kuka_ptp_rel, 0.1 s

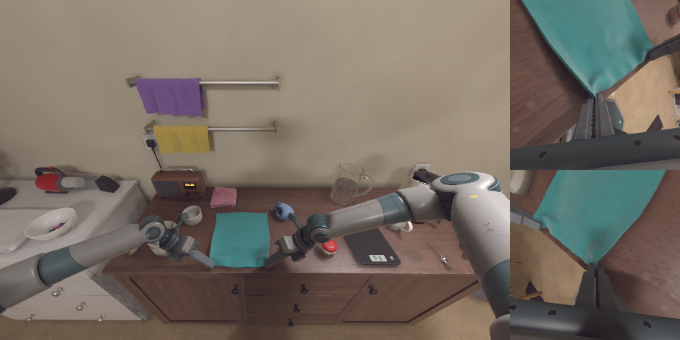R joints 85 38 -124 116 77 -24 59, 471 -53 133, -2 58 -81, 32 -77 -56, 4. L joints 42 56 -66 115 85 -58 27, 471 175 132, -2 -58 -81, -32 -77 56, 3. Torso joints 752. Base. Head 0 35. Camera 143 1 803, 82 0 -58, 0 -100 0

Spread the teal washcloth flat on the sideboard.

R: PTP_REL {A1 0.11, A2 -0.04, A3 -0.04, A4 -0.01, A5 0.12, A6 0.02, A7 -0.03}
R: GRIP(15.6)
L: PTP_REL {A1 0.03, A2 0.03, A3 0.02, A4 0.05, A5 0.03, A6 -0.03, A7 0.03}
L: GRIP(19.4)
